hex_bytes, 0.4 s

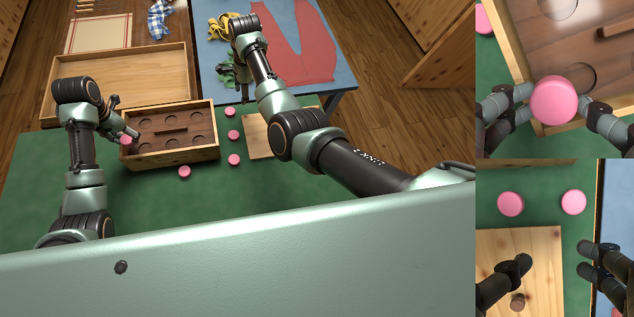R 17 612 527, 0 100 0, -16 0 99, 41, tips 0 -30 145, 12 29 147, -12 28 146. L -359 630 355, 1 100 5, 98 0 -19, 36, tips 0 27 145, 12 -26 147, -12 -26 146. Base. Camera 769, 0 91 41, 100 0 0

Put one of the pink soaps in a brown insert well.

7FC801801800800800ACA80080080080080080080080080082F92E87682880050ED4A800800800800800800800800800800800800
